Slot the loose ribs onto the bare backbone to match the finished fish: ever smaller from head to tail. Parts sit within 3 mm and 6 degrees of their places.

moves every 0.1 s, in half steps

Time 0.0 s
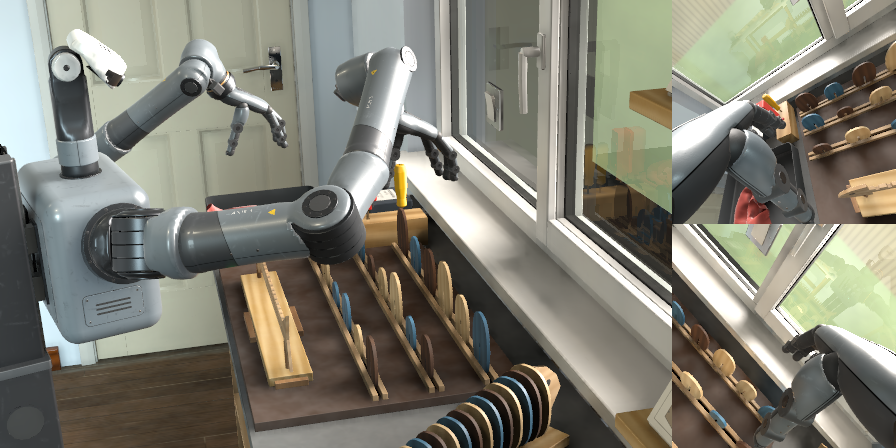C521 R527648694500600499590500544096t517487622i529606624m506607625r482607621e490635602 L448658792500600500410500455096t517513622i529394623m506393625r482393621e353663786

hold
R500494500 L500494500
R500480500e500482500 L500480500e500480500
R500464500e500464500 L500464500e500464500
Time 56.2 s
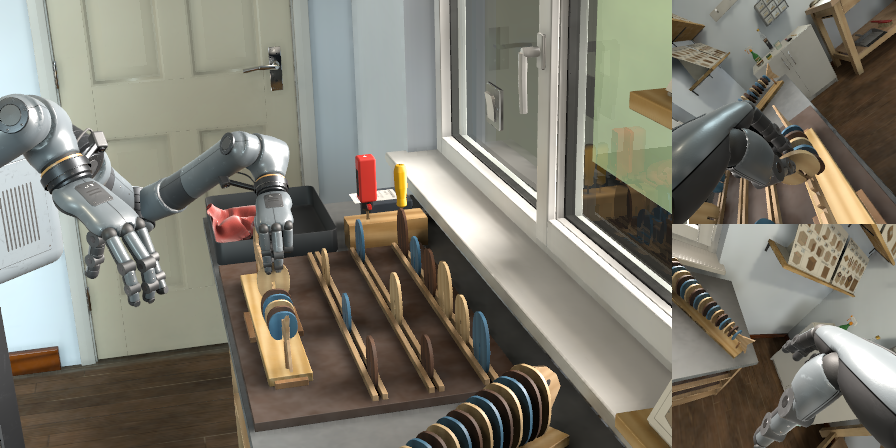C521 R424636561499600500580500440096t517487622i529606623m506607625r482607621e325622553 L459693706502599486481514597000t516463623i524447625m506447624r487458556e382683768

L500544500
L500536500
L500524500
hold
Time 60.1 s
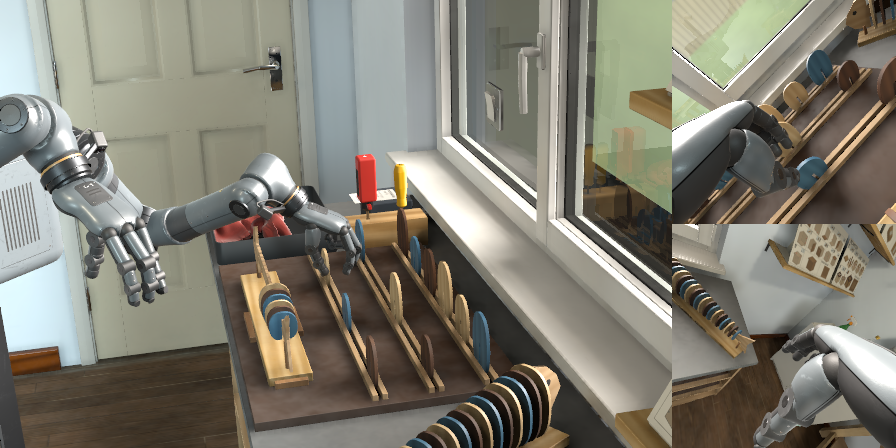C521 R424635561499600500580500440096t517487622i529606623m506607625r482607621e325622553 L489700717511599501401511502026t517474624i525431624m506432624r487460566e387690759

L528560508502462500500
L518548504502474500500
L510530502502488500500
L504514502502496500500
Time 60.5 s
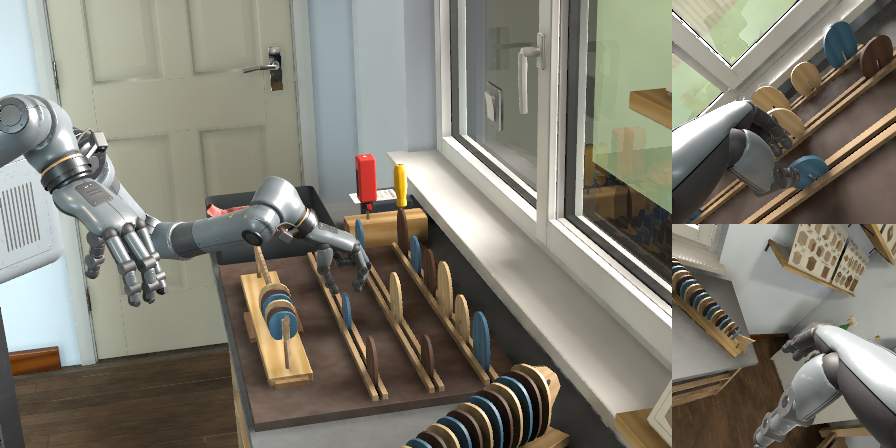C521 R424636561499600500580500440096t517487622i529606623m506607625r482607621e325622553 L493709719511599504401511487026t517474624i525431624m506432624r487460566e389694754

hold
hold
L500512498500498498500t500496500i500502500m500502500
L500522496t500494500i500504500m500505500
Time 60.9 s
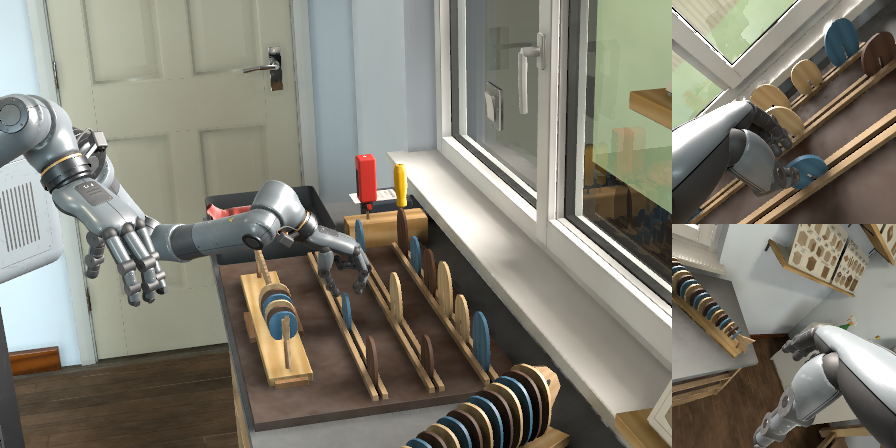C521 R424636561499600500580500440096t517487622i529606623m506607625r482607621e325622553 L493711718511599504402512485024t517473624i525432624m506433624r487460566e388694753

L498526498
L500524500502500500500t500495500i500504500m500505500
L500516502t500496500i500504500m500505500
Lt500496500i500504500m500505500
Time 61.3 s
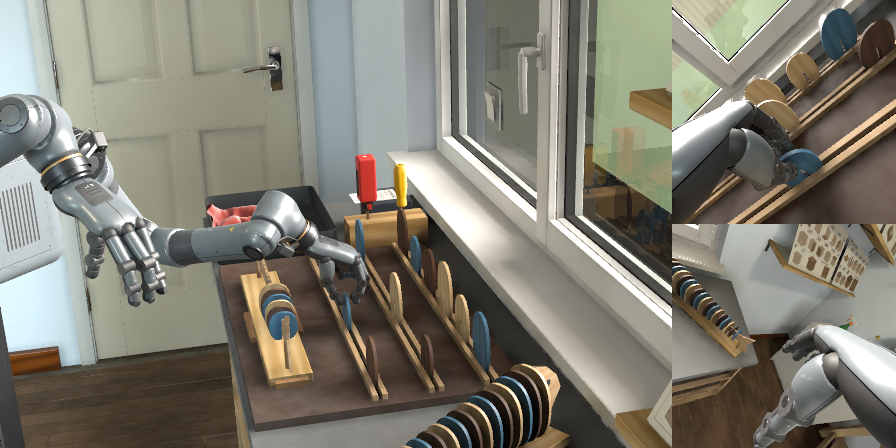C521 R424636561499600500580500440096t517487622i529606623m506607625r482607621e325622553 L493715718511599505402512486012t517467624i525437624m506439625r487460566e387695752

Lt500496500i500504500m500505500
Lt500496500i500504500m500505500
Lt500495500i500504500m500505500
L500498500t500495500i500504500m500505500
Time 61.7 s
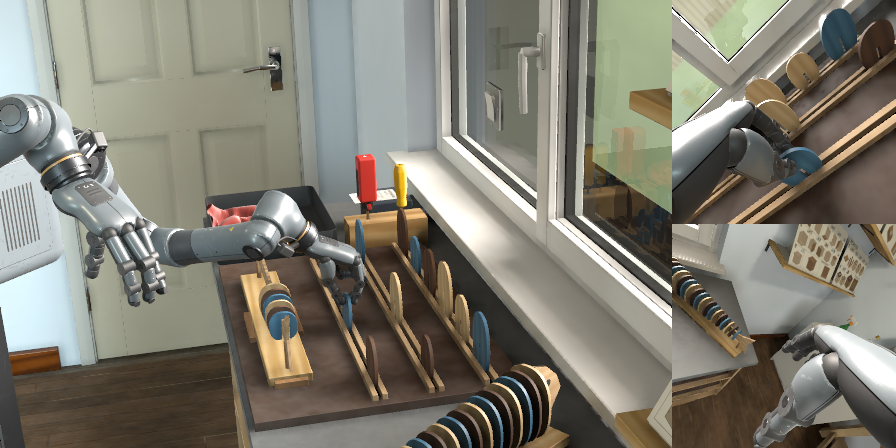C521 R424636561499600500580500440096t517487622i529606623m506607625r482607621e325622553 L493715718511599505402512486004t517463624i525442624m506444625r487460566e387695752

L500486500t500500499i500504500m500500499
L498468500t500498499i500501500m500502499
L494442498500506500500t502483494i500506498m500508496r500500499
L490418498500514500500t504469487i499512495m500515493r500500497
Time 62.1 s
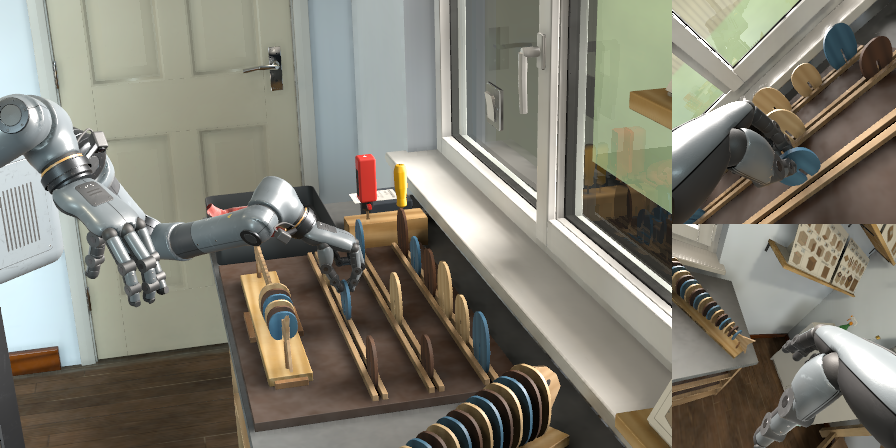C521 R424636561499600500580500440096t517487622i529606623m506607625r482607621e325622553 L492706718512599505401512489001t517462624i524443625m506445625r487459566e388694753

L480404498500526500500t506460478i499518491m500519489
L470402496500538500500t505462479i498519491r500500497
L462404496498546500500r500500497
L458410496498552500500m500519489
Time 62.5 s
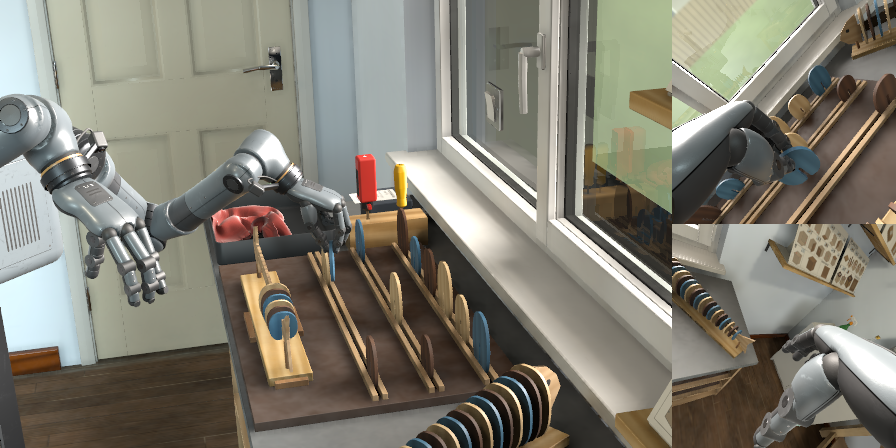C521 R424636561499600500580500440096t517487622i529606623m506607625r482607621e325622553 L485685717513599500402512518000t517460623i524443624m506445625r487459562e391689759

L456432494500556500500r500500497
L456460492500556500500
L458482494498556500500r500499497
L458494494498556500500
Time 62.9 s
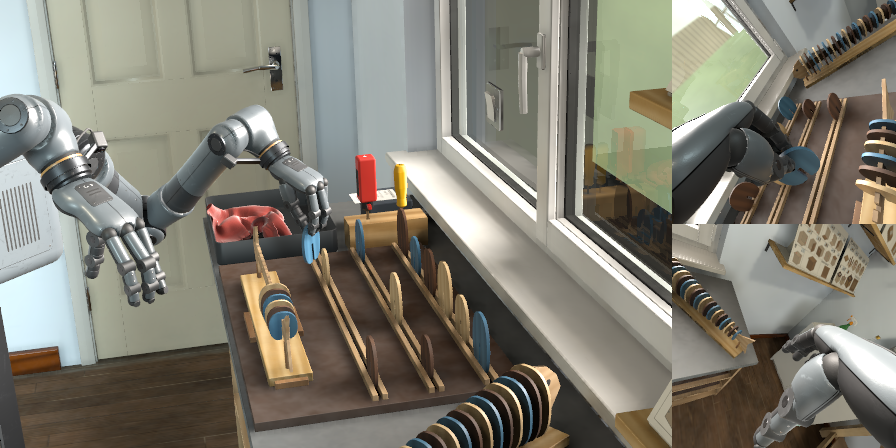C521 R424636561499600500580500440096t517487622i529606623m506607625r482607621e325622553 L476677715512599495418513556000t517460623i524443624m506445625r487459559e389687762

L458500494498554500500
L458500494498554500500r500499498
L460500494500556502500
L460502494500556502500
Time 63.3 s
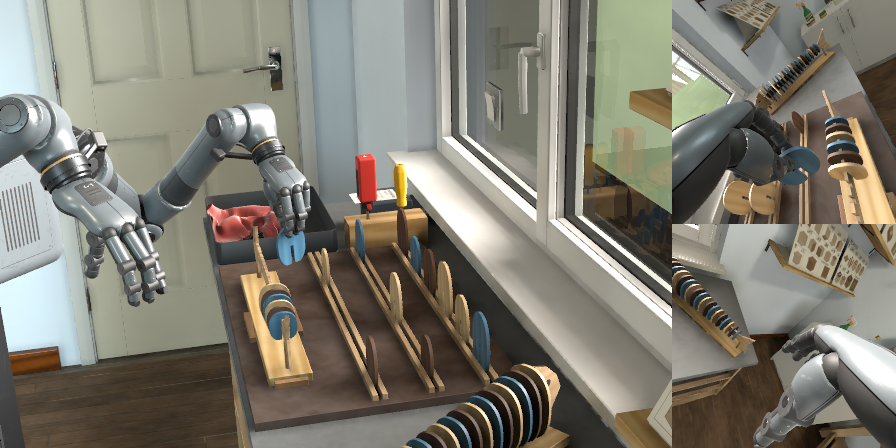C521 R424635561499600500580500440096t517487622i529606623m506607625r482607621e325622553 L467677714509599491448512585000t517460623i524443624m506445625r486458557e387686763

L460508494498554500500
L462516494498550500500
L470532496498540502500
L478544496498530502500
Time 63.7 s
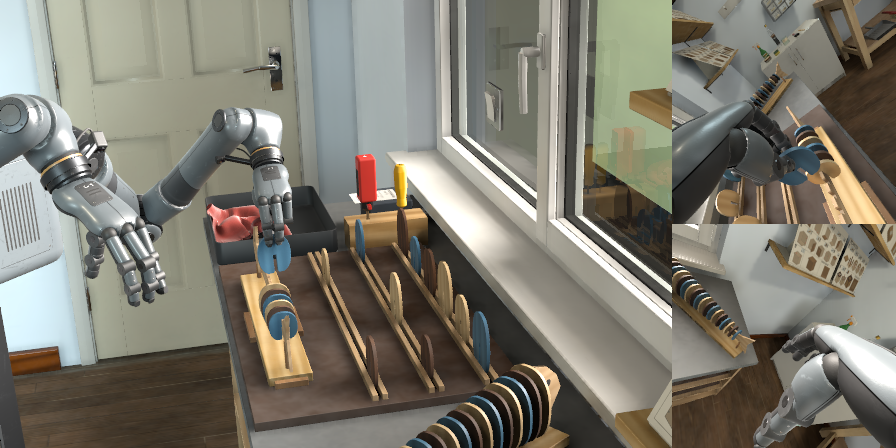C521 R424635561499600500580500440096t517487622i529606623m506607625r482607621e325622553 L460680713506599488477513596000t517460623i524443624m506445625r486458556e386687763

L488540498500518502500
L496526500500508502500
L498512500500502500500
hold
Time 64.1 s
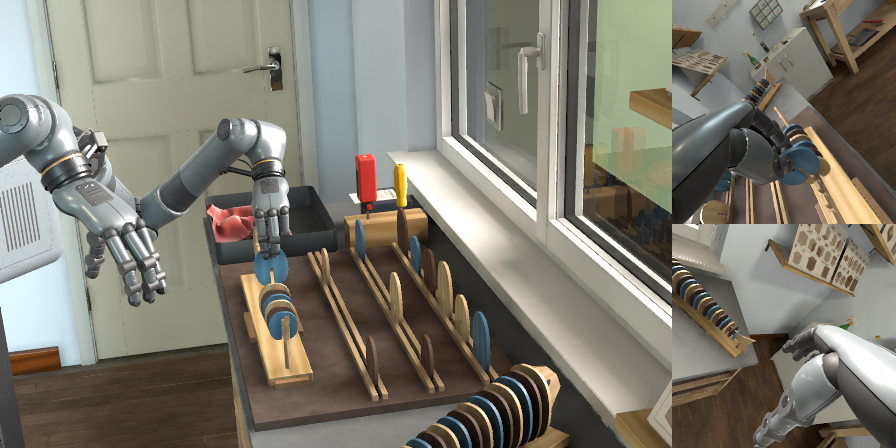C521 R424636561499600500580500440096t517487622i529606623m506607625r482607621e325622553 L458687712504599487485513598000t517460623i524443624m506445625r486458556e383688763

hold
hold
L502504502498506504500
L504510506496512506500
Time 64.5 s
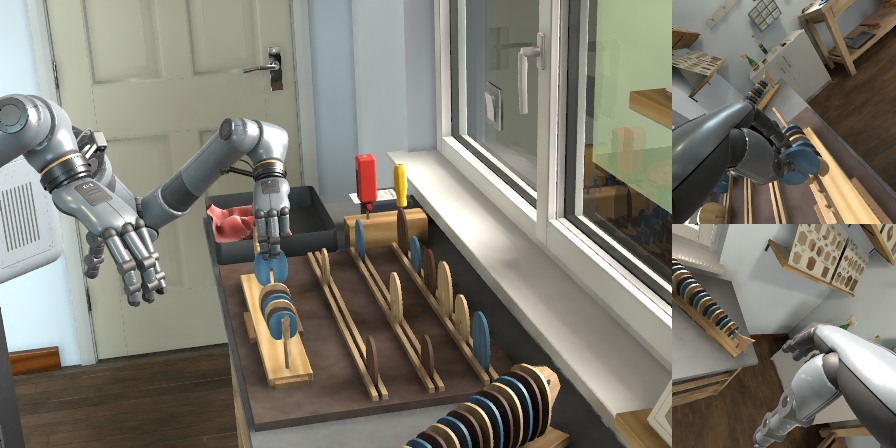C521 R424635561499600500580500440096t517487622i529606623m506607625r482607621e325622553 L458687712502599486488514598000t517460623i524443624m506445625r486458556e384688763

L504520504498510504500
L502532502t507464480i498520490r500499500
L500540500
L498542500
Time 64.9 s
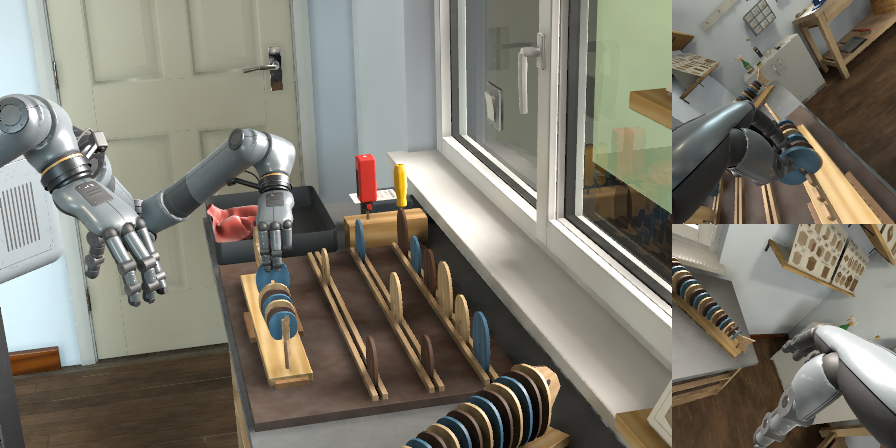C521 R424636561499600500580500440096t517487622i529606623m506607625r482607621e325622553 L458695713500599486491514599000t517460623i524443624m506445625r486457556e383688762

L498534500
L500524500
L500512500
L500504500
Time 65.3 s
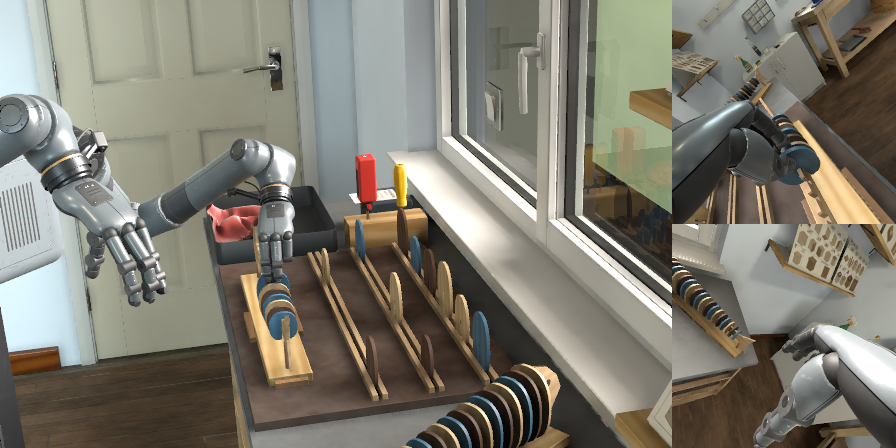C521 R424636561499600500580500440096t517487622i529606623m506607625r482607621e325622553 L458699713500599486491514599000t517460623i524443624m506445625r486457556e381690761

hold
hold
L500502500t503480492i499510496m500510495
L500504500t500499500i500501500m500501500
Lt500501500i500499500m500499500
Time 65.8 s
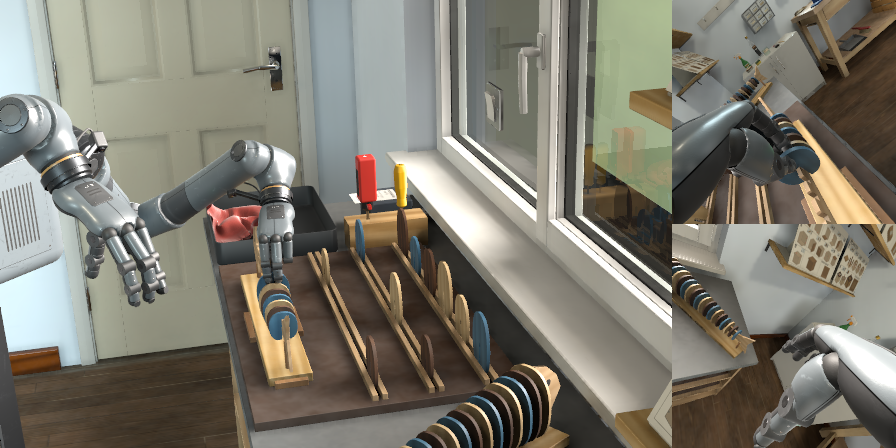C521 R424636561499600500580500440096t517487622i529606623m506607625r482607621e325622553 L458700713500599486491514599002t517462624i524442625m506445625r486457556e380690761

Lt500501500i500499500m500498500
L500498500t500501499i500498499m500498499
L500496502t500502499i500497499m500498499
L498492504t500505500i500495500m500495500r500502504
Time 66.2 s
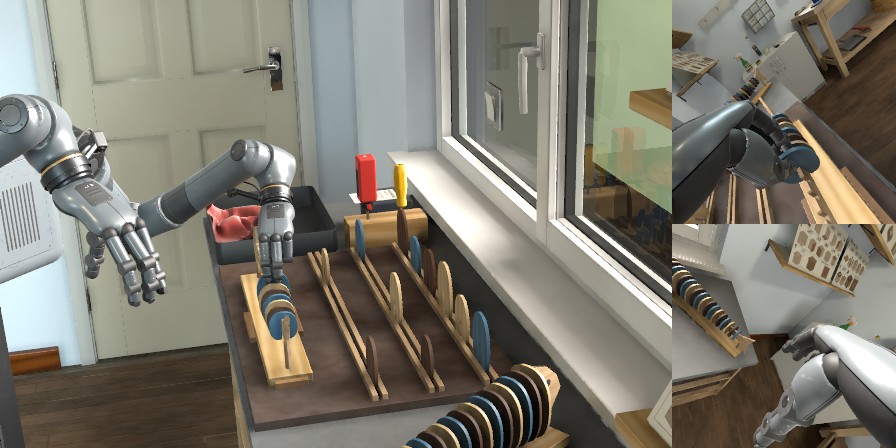C521 R424636561499600500580500440096t517487622i529606623m506607625r482607621e325622553 L458699713500599486491514599006t517464623i525440624m506442624r486457556e381690761

L498490504m500496500r500503506
L500492502t500503500i500499500r500503507
Li500502500r500501506
Lr500500504
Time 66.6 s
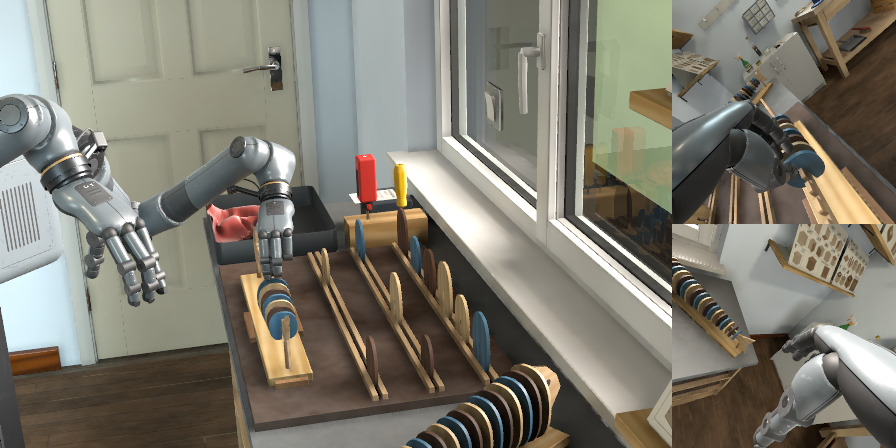C521 R424636561499600500580500440096t517487622i529606623m506607625r482607621e325622553 L458698714500599486490514599013t517468623i525438624m506439624r487460564e381689762

Lr500500503
L498498500t500504500i500496500m500496500
L498490500t500507500i501493500m500493500r500500501
L500480500m500494500
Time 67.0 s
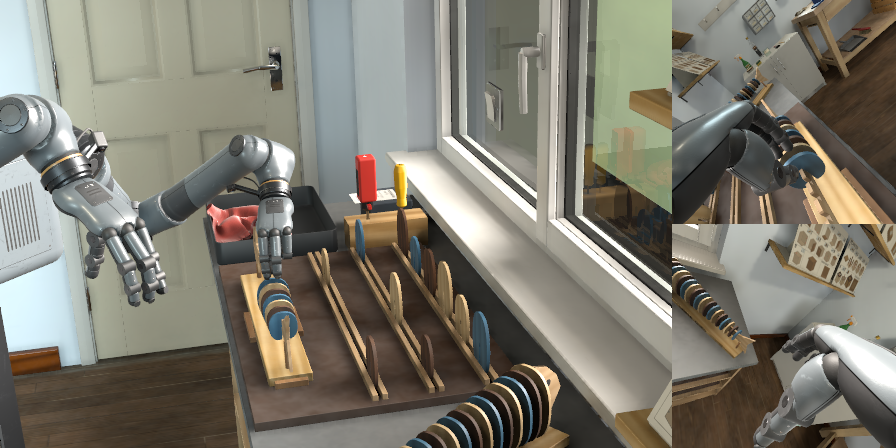C521 R424635561499600500580500440096t517487622i529606623m506607625r482607621e325622553 L458696714500599486490514599021t517472623i525434624m506434624r487460567e381689762

L502476500500498500500
L506480496500496500500
L522488486500486500500
L538496474500474500500
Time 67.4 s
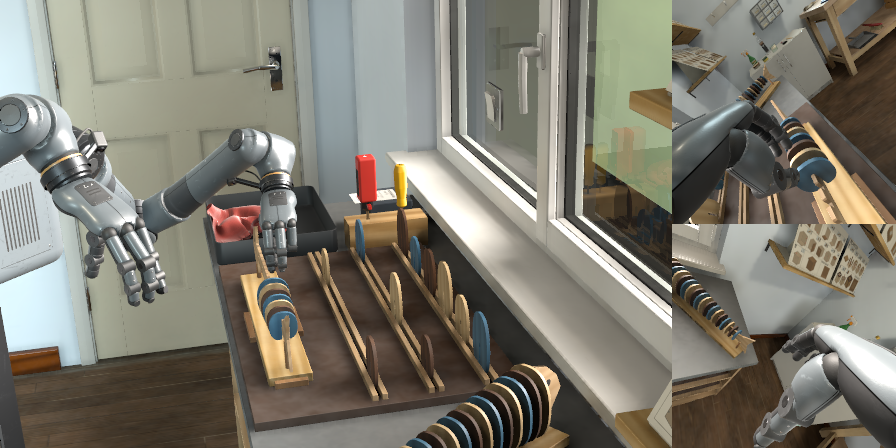C521 R424635561499600500580500440096t517487622i529606623m506607625r482607621e325622553 L461693712501599486483514597026t517474623i525432624m506432624r487460567e384688762

L556500462500462502500
L572500452502452500500
L582498443502446500500
L584498441502444500500
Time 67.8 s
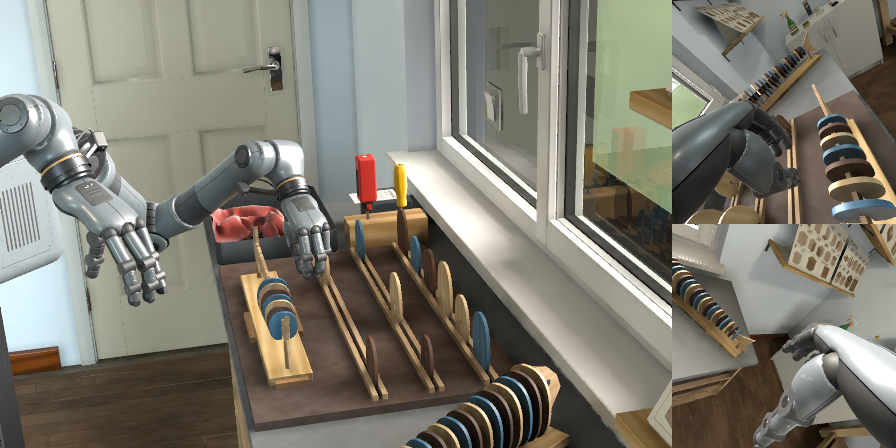C521 R424635561499600500580500440096t517487622i529606623m506607625r482607621e325622553 L475693702504599488454513588026t517474623i525432624m506432624r487460567e391689758

L584498441502442498500
L586498441502442498500e556508454
L586500441502442498500e562508442
L586500439502442498500
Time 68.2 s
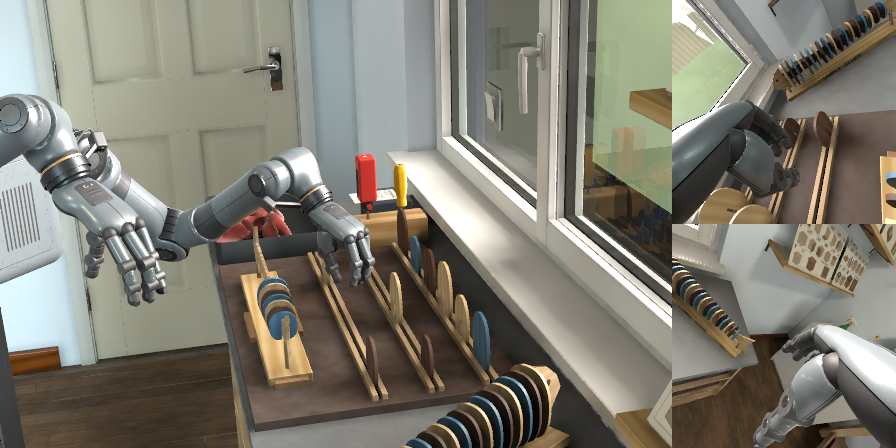C521 R424635561499600500580500440096t517487622i529606623m506607625r482607621e325622553 L496693689509599493418511556026t517474623i525432624m506432624r487460567e404690749

L586502439502442498500
L586508441502442498500
L586524441502442498500
L584542441502444500500
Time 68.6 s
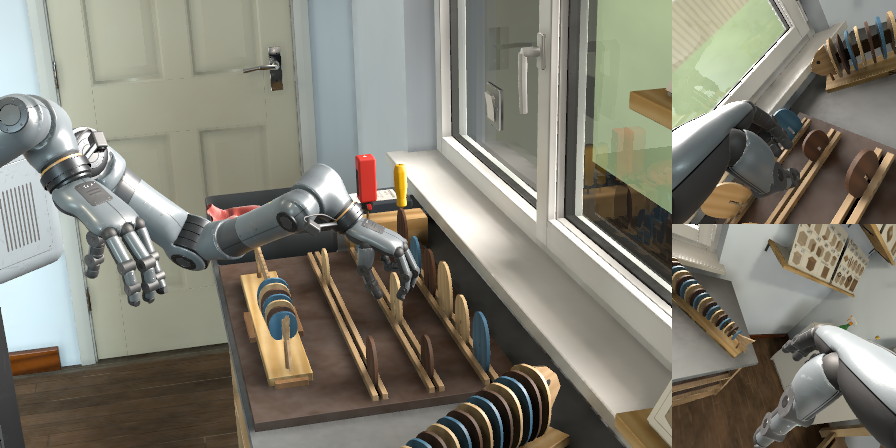C521 R424635561499600500580500440096t517487622i529606623m506607625r482607621e325622553 L515697676510599499402510517026t517474623i525432624m506432624r487460567e419688732

L576556446502448500500
L566560454504456498500
L546548466502468496500
L526530480500480498500
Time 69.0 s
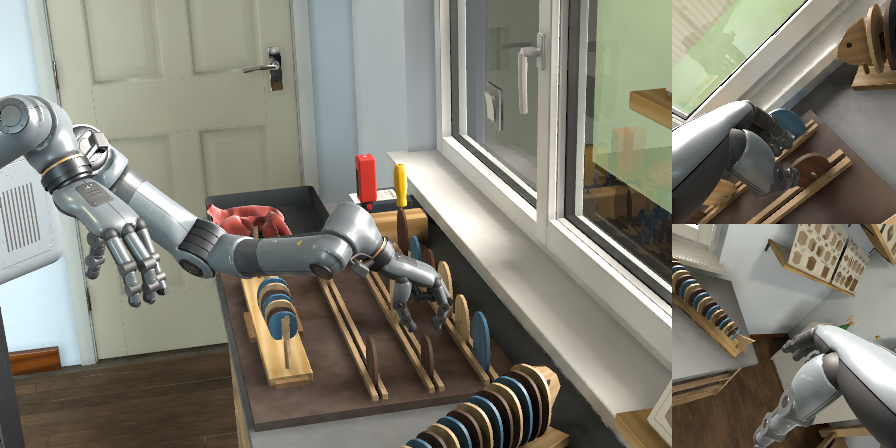C521 R424636561499600500580500440096t517487622i529606623m506607625r482607621e325622553 L527708668510599503401510489026t517474623i525432624m506432624r487460567e426685714

L510516492500492498500
hold
hold
L500500500
L500502500t500498500i500501500m500503500
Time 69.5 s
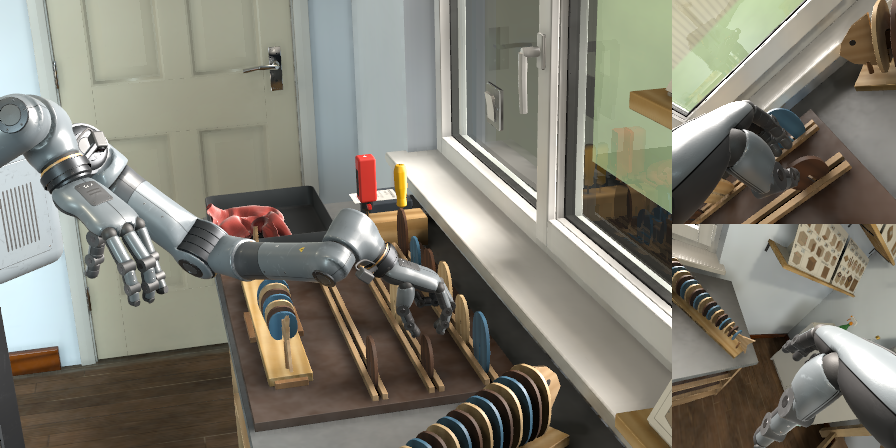C521 R424635561499600500580500440096t517487622i529606623m506607625r482607621e325622553 L528709667511599503402511487026t517474623i525432624m506432624r487460567e427684712

L500512500502498500500t500496500i500504500m500505500
L500522500
L500526500502498500500t500496500i500504500m500505500
L500524500i500504500m500505500
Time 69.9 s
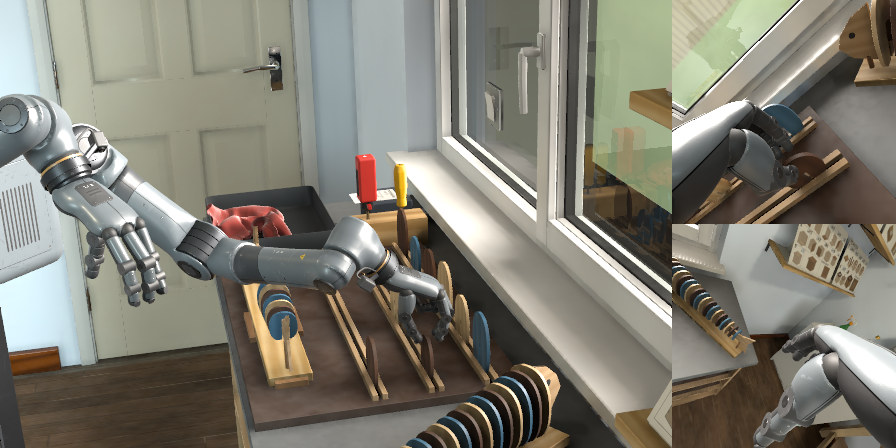C521 R424636561499600500580500440096t517487622i529606623m506607625r482607621e325622553 L528713667511599505402512486018t517471623i525436624m506437624r487460567e426685711

L500514500t500497500i500504500m500505500
L500504500t500497500i500504500m500505500
Lt500497500i500504500m500505500
Lt500497500i500504500m500505500
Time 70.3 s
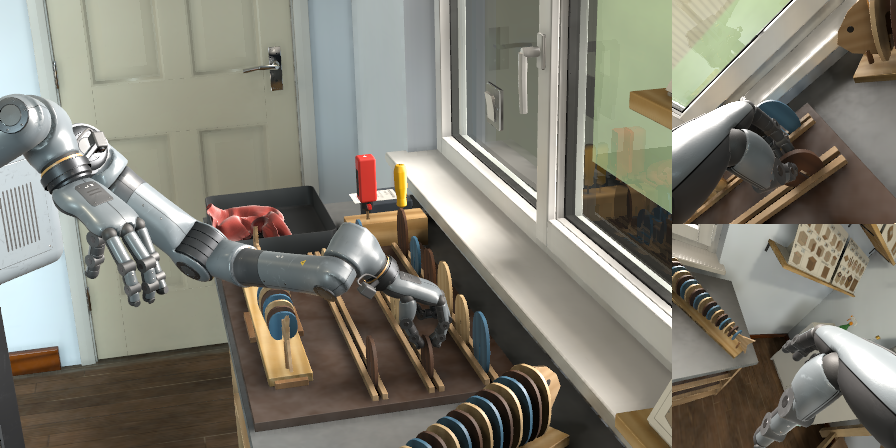C521 R424636561499600500580500440096t517487622i529606623m506607625r482607621e325622553 L528715667511599505402511486009t517467623i525440624m506443625r487460567e426685711

Lt500497500i500504500m500505500
L500498500t500497500i500504500m500504500
L500486500t500501500i500504500m500501500
L498468502i500504500
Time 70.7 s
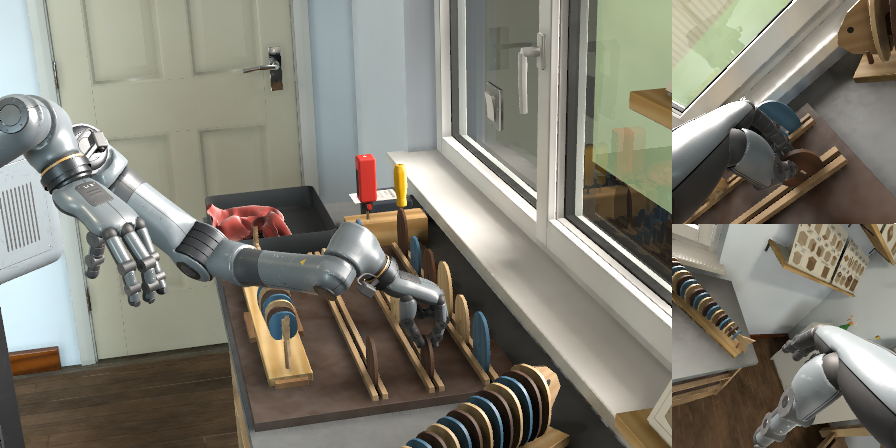C521 R424636561499600500580500440096t517487622i529606623m506607625r482607621e325622553 L528715667511599505402511486004t517466624i524444625m506447625r487460567e426685711

L496440502500502500500t500492498i500503499m500505498
L492418506500506500500t502476492i499508496m500512494r500500498
L478404516500514500500t505464483i499514493m500517490r500500497
L460402528500524500500t505463480i499517491m500518488
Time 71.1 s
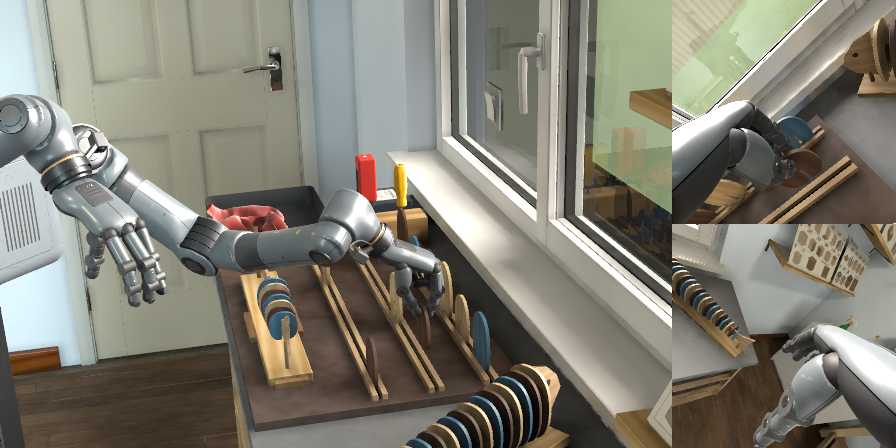C521 R424636561499600500580500440096t517487622i529606623m506607625r482607621e325622553 L526697669512599504401512491000t517463623i524446624m506448625r487460565e428683713

L438404544500538502500t505464481i498519491m500519488r500500497e490504566
L422410557500548502500r500500497e481506580
L414432563498552500500
L412456563498556500500r500500497
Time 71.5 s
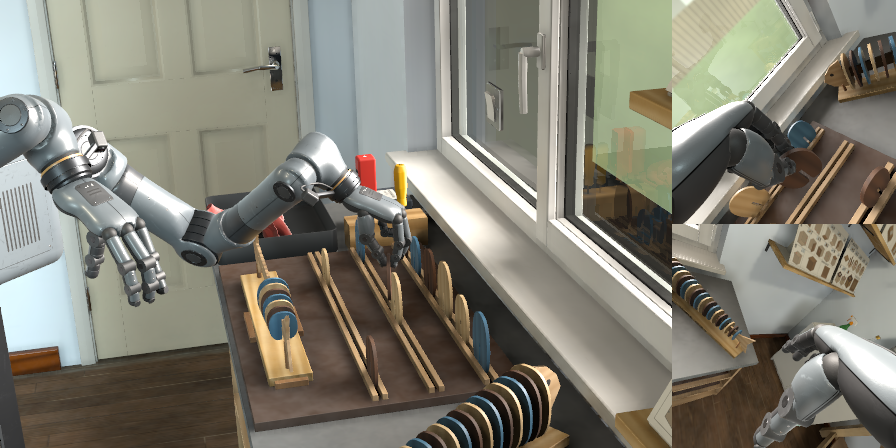C521 R424635561499600500580500440096t517487622i529606623m506607625r482607621e325622553 L511679680513599500403512523000t517463623i524446624m506448625r487460562e423685729

L412480563500556502500
L414494563500556502500
L414502565500556500500r500499498
L412502565500556500500
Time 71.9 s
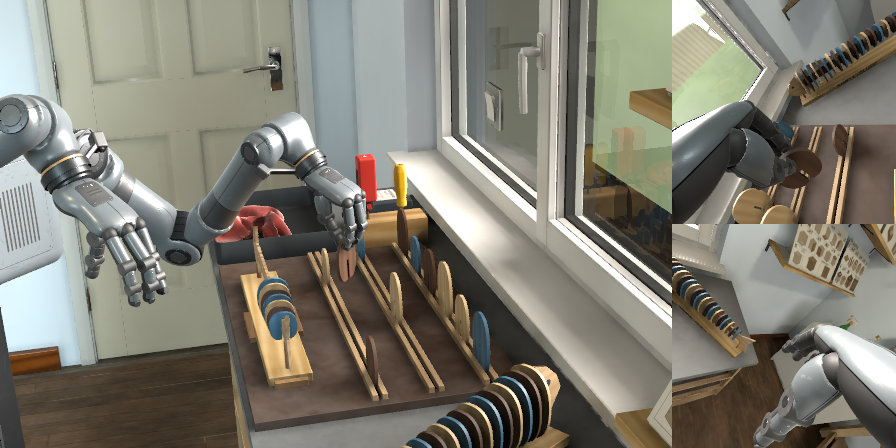C521 R424636561499600500580500440096t517487622i529606623m506607625r482607621e325622553 L492676693512599495421513560000t517463623i524446624m506448625r487460559e410690743

L412502565498556502500
L412502563498556502500r500499498
L412502563500556502500e446490554
L414504563500556502500e441470578
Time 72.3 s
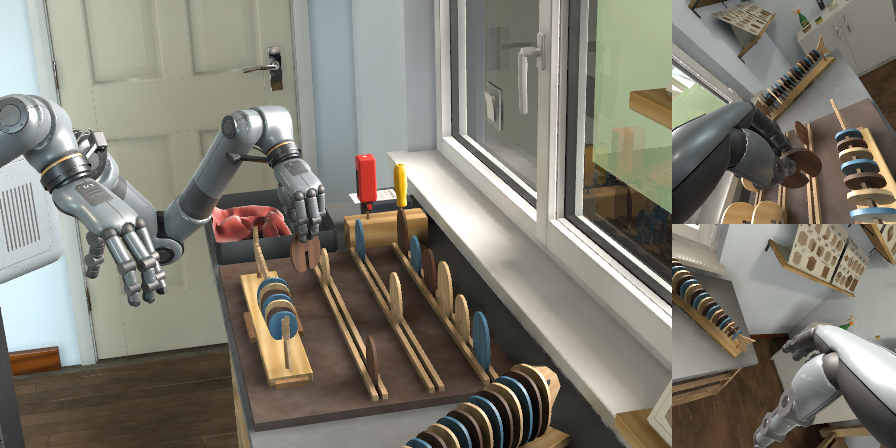C521 R424636561499600500580500440096t517487622i529606623m506607625r482607621e325622553 L473676706509599490453513587000t517463623i524446624m506448625r487458557e397691752

L422508559500550502500e440464576
L434516548498542502500e442466562
L456530532498530502500e448474544
L474542518500518504500e460490522
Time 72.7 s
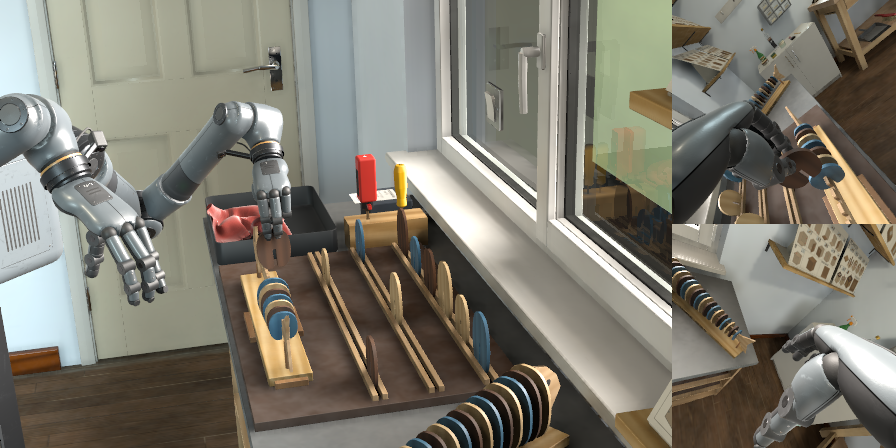C521 R424635561499600500580500440096t517487622i529606623m506607625r482607621e325622553 L459679716506599488480513597000t517463623i524446624m506448625r487458556e385684766

L488538508
L498526502
hold
hold
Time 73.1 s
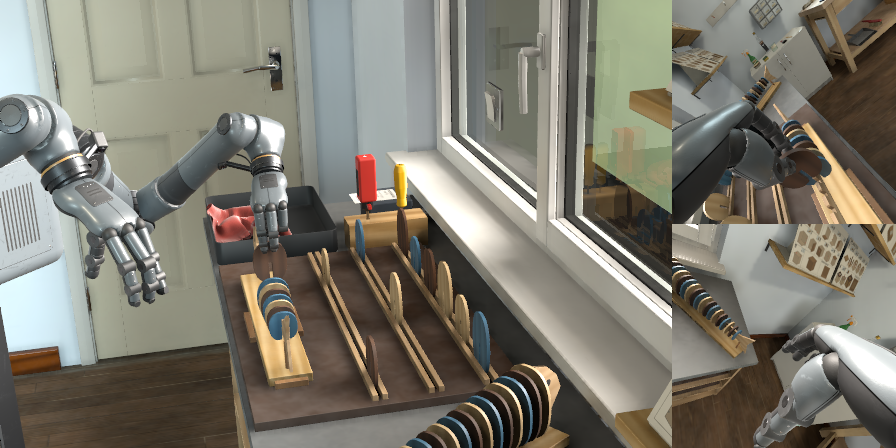C521 R424636561499600500580500440096t517487622i529606623m506607625r482607621e325622553 L457686717504599488485513598000t517463623i524446624m506448625r487458556e381685766

hold
L500504502496510502500
L500510502494518502500
L500520502496512502500
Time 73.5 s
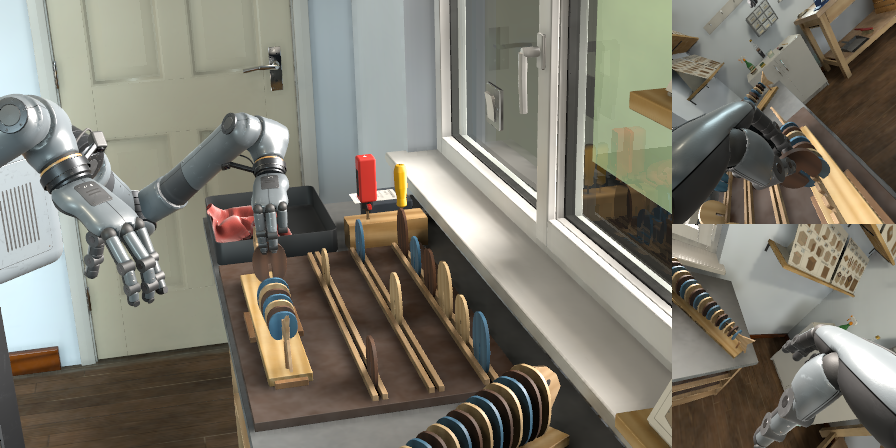C521 R424635561499600500580500440096t517487622i529606623m506607625r482607621e325622553 L457687718502599485491515599000t517463623i524446624m506448625r487458556e382685766

L500532502
L500542500
L500546498
L500538498
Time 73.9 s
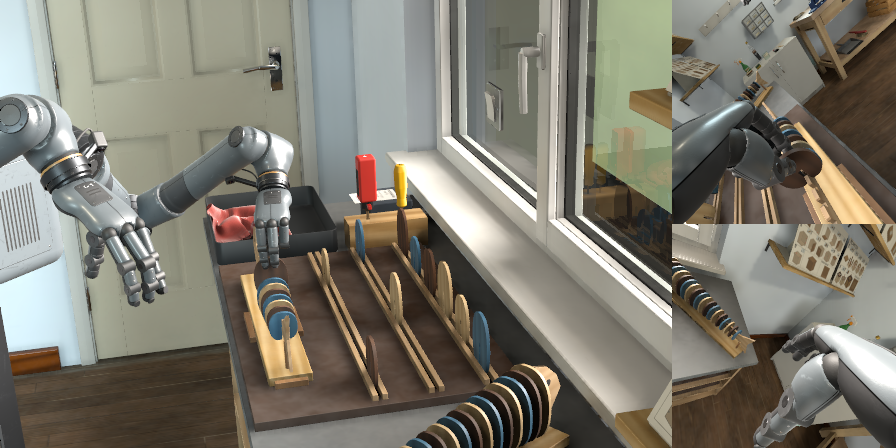C521 R424635561499600500580500440096t517487622i529606623m506607625r482607621e325622553 L457695718501599485493515599000t517463623i524446624m506448625r487458556e380687765

L500526500
L500514500
hold
L500500500
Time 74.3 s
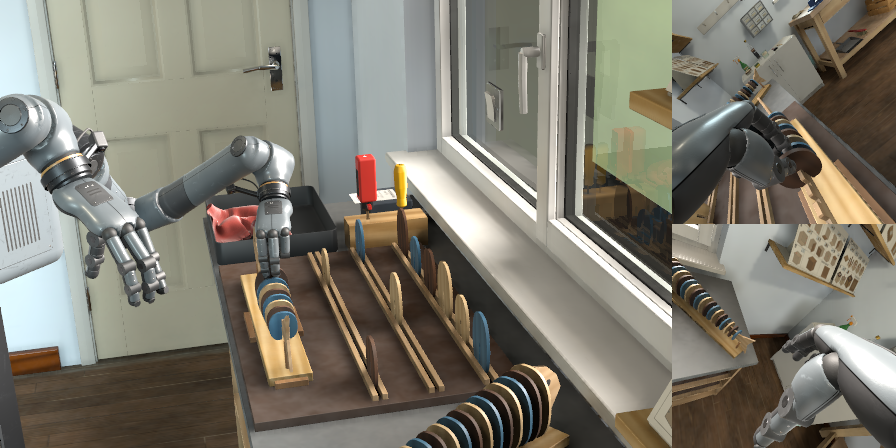C521 R424635561499600500580500440096t517487622i529606623m506607625r482607621e325622553 L457699718501599485493515599000t517463623i524446624m506448625r487458556e378688764

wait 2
L500502500t502481493i499510496m500510495
L500504500t499500500i500501500m500501500
Lt500501500i500499500m500499500
Lt500501500i500498500m500498500
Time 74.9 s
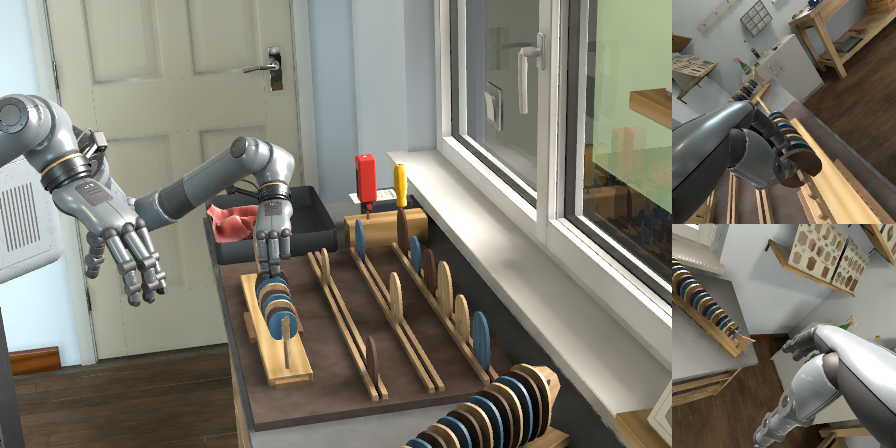C521 R424636561499600500580500440096t517487622i529606623m506607625r482607621e325622553 L457700718501599485493515599003t517465623i524445625m506447625r487458556e378688764

L498498502t500501499i500498499m500498499
L498496504t500502499i500497499m500498499
L500492504t500504500i500496500m500493499r500501504
L500490504r500502506
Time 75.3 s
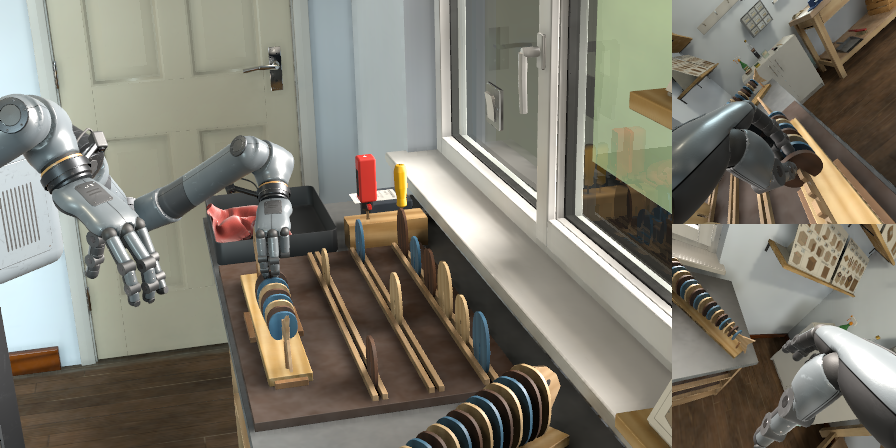C521 R424635561499600500580500440096t517487622i529606623m506607625r482607621e325622553 L457699718501599485492515599008t517467623i525441624m506444624r487458557e378687764

L500492502t500501501r500501508
hold
Lr500500504
Lt500499500
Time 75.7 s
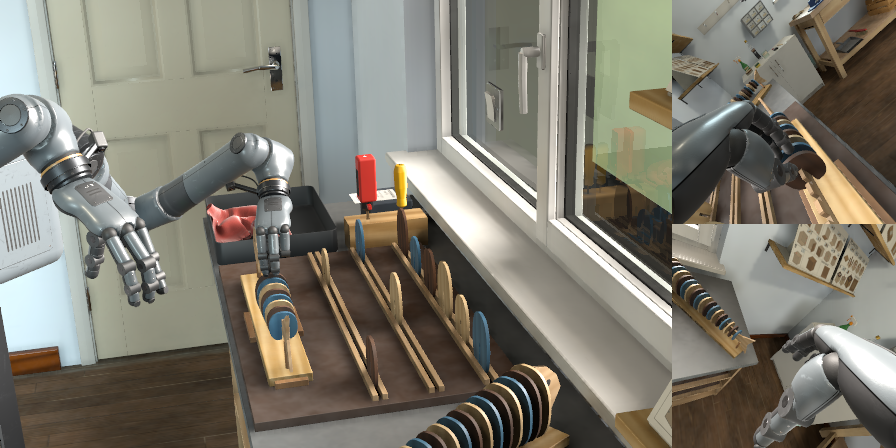C521 R424636561499600500580500440096t517487622i529606623m506607625r482607621e325622553 L457698719501599485492515599013t517468624i525440624m506439624r487459565e378687765

Lt500502500i500496500m500497500
L498492500t500506500i501492500m500493500r500500501
L498482502
L502480506500496500500
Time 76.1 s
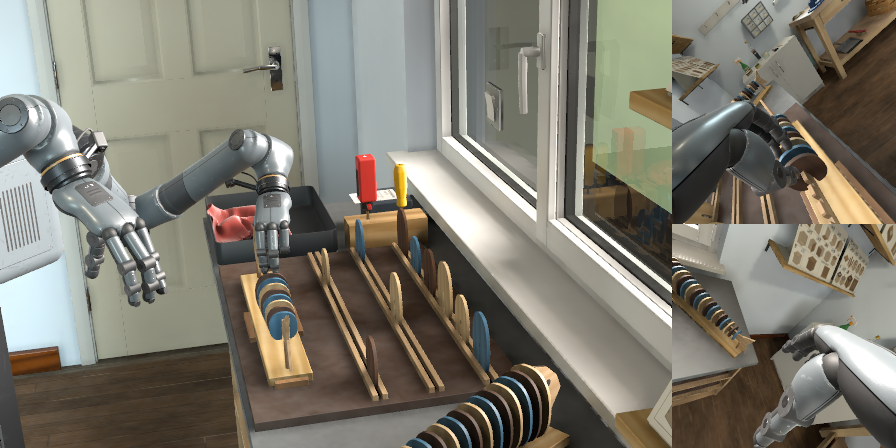C521 R424636561499600500580500440096t517487622i529606623m506607625r482607621e325622553 L457695719501599485492515599024t517473624i525432624m506432624r487460567e379687765

L508482514500488500500t500502500
L514490530502474500500
L518498544502462500500
L522500554502454500500
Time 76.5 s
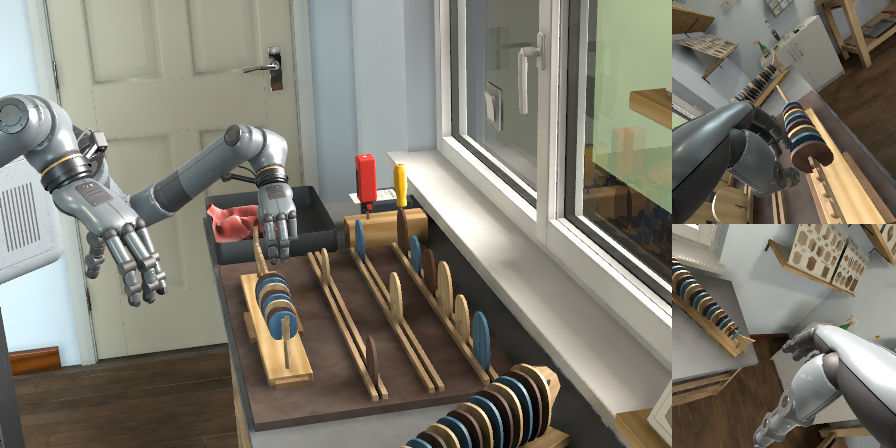C521 R424636561499600500580500440096t517487622i529606623m506607625r482607621e325622553 L460694726504599487471514595026t517474624i525432624m506432624r487460567e376687766

L526500560502448500500
L526502564502446502500
L528500564502446502500
L528500564502444500500
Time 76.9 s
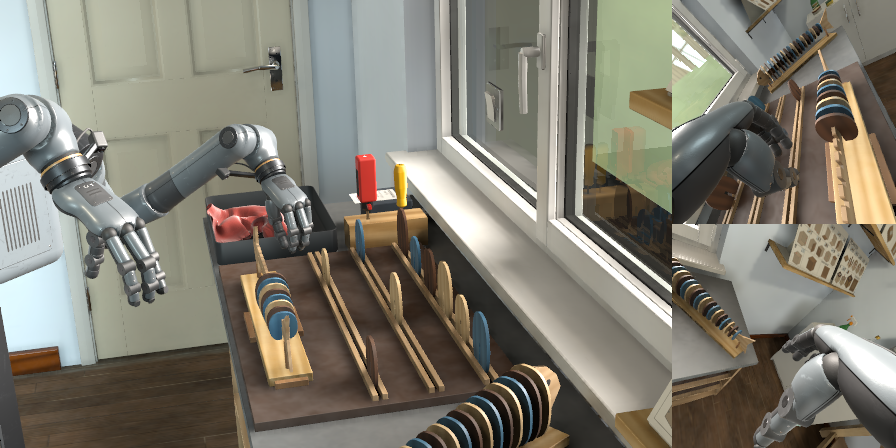C521 R424636561499600500580500440096t517487622i529606623m506607625r482607621e325622553 L466693741508599491435512575026t517474624i525432624m506432624r487460567e371687765

L528502564502444500500
L528502562502446500500
L528500562504446500500
L528502564504444500500
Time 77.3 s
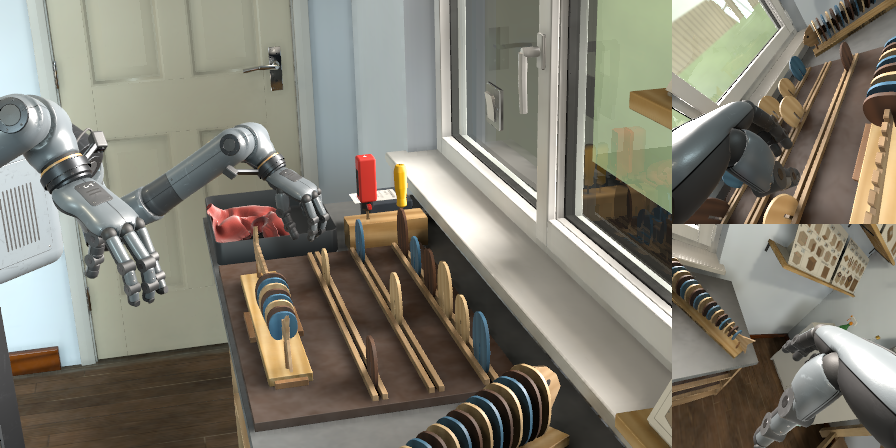C521 R424635561499600500580500440096t517487622i529606623m506607625r482607621e325622553 L473693755511599496410512543026t517474624i525432624m506432624r487460567e368688764

L530506564502444500500
L530520562502444502500
L530536560504446502500e512520478
L526548552504452500500
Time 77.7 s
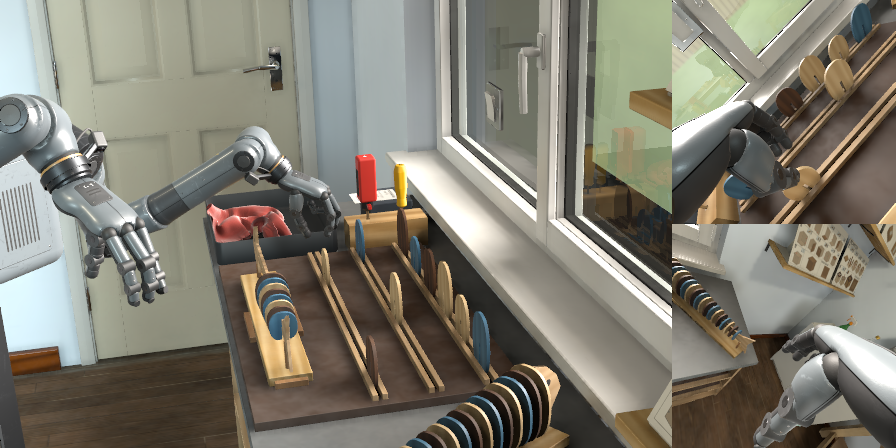C521 R424635561499600500580500440096t517487622i529606623m506607625r482607621e325622553 L479699769511599502401511503026t517474624i525432624m506432624r487460567e370691762

L522556542502462500500
L514546528502474500500
L508530516502484500500
hold
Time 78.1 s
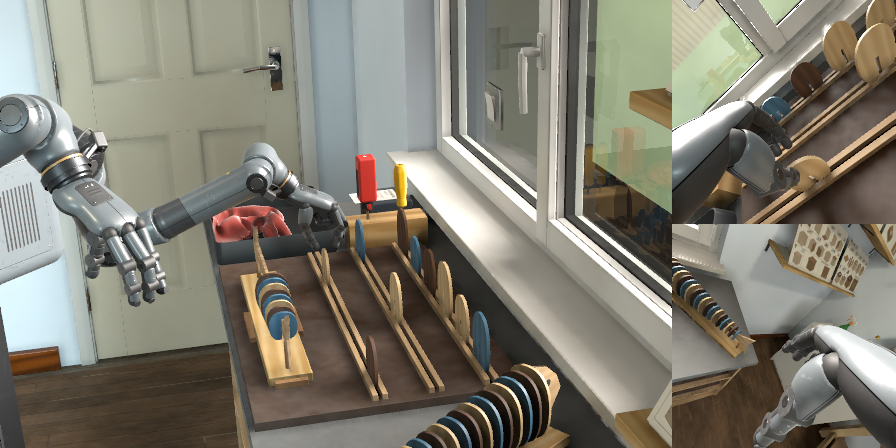C521 R424635561499600500580500440096t517487622i529606623m506607625r482607621e325622553 L482707775510599505402511486026t517474624i525432624m506432624r487460567e371694757

L500504500
hold
hold
L500510500t500497500i500502500m500502500
L500520500t500494500i500504500m500504500
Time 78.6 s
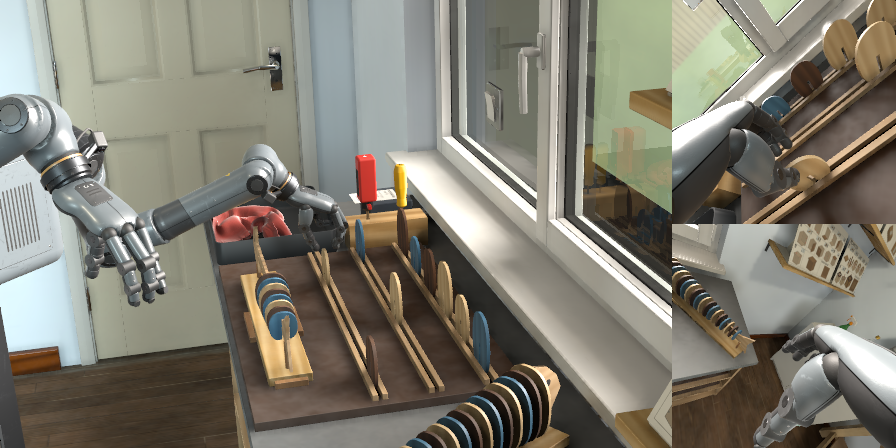C521 R424635561499600500580500440096t517487622i529606623m506607625r482607621e325622553 L482708774510599505402511486025t517474624i525432624m506432624r487460567e371695757

L500524500
L500522500t500495500i500504500m500504500
L500514500t500496500i500504500m500504500
Lt500496500i500504500m500504500
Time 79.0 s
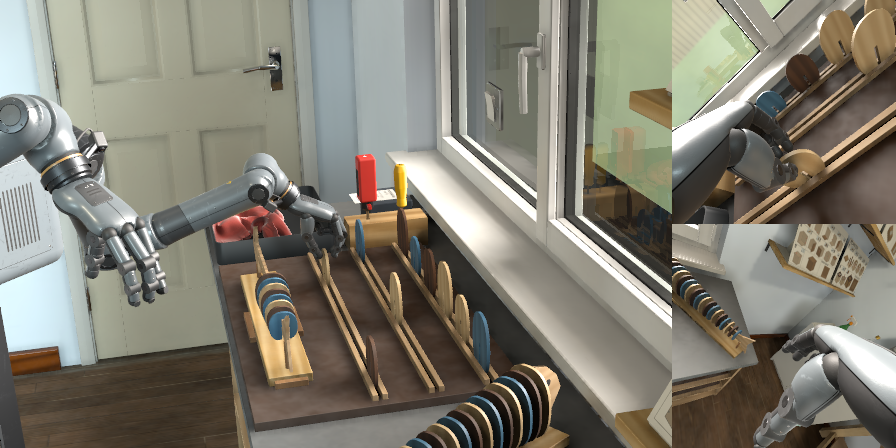C521 R424636561499600500580500440096t517487622i529606623m506607625r482607621e325622553 L482712775510599505402511486014t517467624i525437624m506437624r487460567e370695756

Lt500496500i500504500m500504500
Lt500496500i500504500m500504500
Lt500496500i500504500m500504500
L500498500t500495500i500505500m500504500
